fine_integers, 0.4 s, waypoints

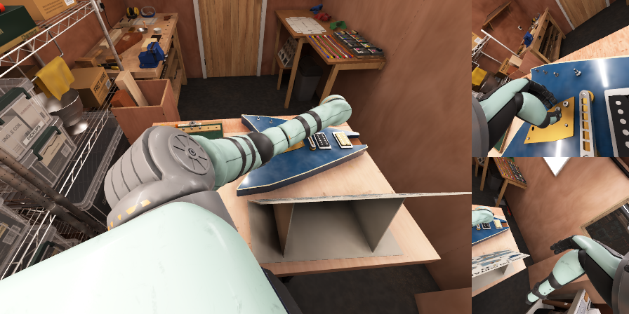R 340 38 573, 0 0 -100, 100 0 0, 81, tips 13 -10 103, 18 89 104, 3 90 105. L 523 454 66, 0 -1 -100, 26 -97 0, 13, tips 13 -28 103, 19 -54 104, 5 -54 104. Base. Head 60 49. Camera 33 70 605, 32 57 -75, 87 -50 0
34049,3826,57348,-22191,-22231,26,8060,1261,-1037,10329,1784,8899,10428,339,8963,10528,52289,45378,6602,31090,4119,-67,1327,1343,-2822,10281,1930,-5379,10427,484,-5439,10402,0,0,0,10519,8505

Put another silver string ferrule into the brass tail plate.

34011,3783,57360,-22191,-22232,6,8060,1258,-1031,10331,1785,8896,10429,337,8960,10529,49448,47977,9397,31108,3921,-53,1823,1225,-2313,10449,1957,-5501,10539,504,-5553,10541,0,4,0,10494,8487
